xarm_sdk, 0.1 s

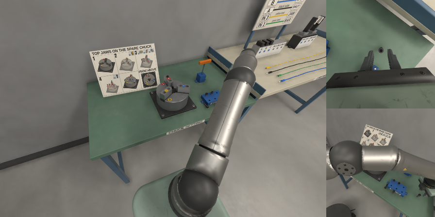R 521 -593 891, 16 -20 -97, -78 -63 0, 34. Camera 4 123 1486, 60 -23 -77, -36 -93 0
arm.set_servo_cartesian([520.9, -593.1, 891.3, -179.9, -14.7, -51.1])
arm.set_gripper_position(260)

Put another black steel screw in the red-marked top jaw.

arm.set_servo_cartesian([521.5, -594.3, 877.3, -180.3, -15.0, -51.0])
